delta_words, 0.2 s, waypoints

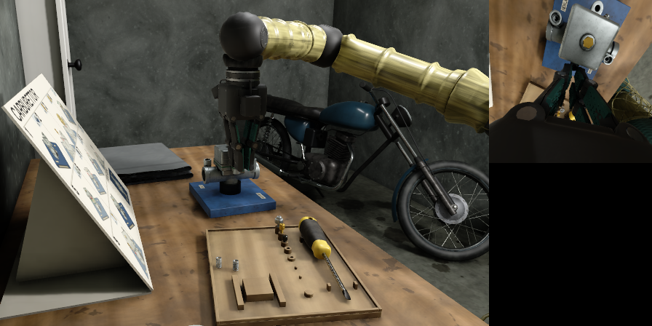R -4 235 820, -1 100 0, 92 1 40, 8. Camera 1164, 0 28 96, 100 -1 0

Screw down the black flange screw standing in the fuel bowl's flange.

R left 2 near 2 cw 5 open 4
